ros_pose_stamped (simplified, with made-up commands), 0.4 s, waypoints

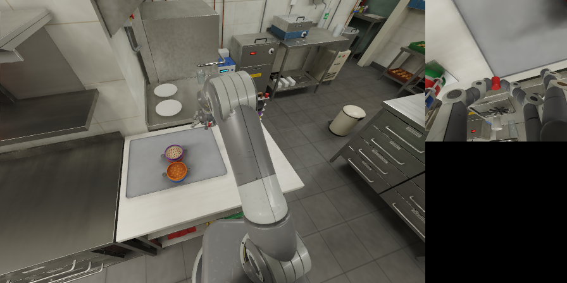R 746 172 984, 34 0 -94, 15 99 5, 14, tips 0 -20 175, 30 99 175, 0 17 178, -30 95 176. Base. Camera 17 156 1688, 64 -1 -77, -1 -100 0
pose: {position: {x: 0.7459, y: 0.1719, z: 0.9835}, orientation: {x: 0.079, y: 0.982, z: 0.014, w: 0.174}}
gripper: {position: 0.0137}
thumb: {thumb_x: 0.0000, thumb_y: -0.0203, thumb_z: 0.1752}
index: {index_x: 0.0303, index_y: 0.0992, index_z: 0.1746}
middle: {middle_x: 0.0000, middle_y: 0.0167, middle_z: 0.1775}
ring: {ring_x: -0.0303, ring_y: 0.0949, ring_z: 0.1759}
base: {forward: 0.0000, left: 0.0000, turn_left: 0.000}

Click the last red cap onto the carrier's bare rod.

pose: {position: {x: 0.7630, y: 0.1027, z: 1.0579}, orientation: {x: 0.204, y: 0.964, z: -0.010, w: 0.171}}
gripper: {position: 0.0000}
thumb: {thumb_x: 0.0000, thumb_y: 0.0068, thumb_z: 0.1622}
index: {index_x: 0.0303, index_y: 0.0957, index_z: 0.1758}
middle: {middle_x: 0.0000, middle_y: -0.0235, middle_z: 0.1545}
ring: {ring_x: -0.0303, ring_y: 0.0944, ring_z: 0.1762}
base: {forward: 0.0002, left: 0.0000, turn_left: 0.000}
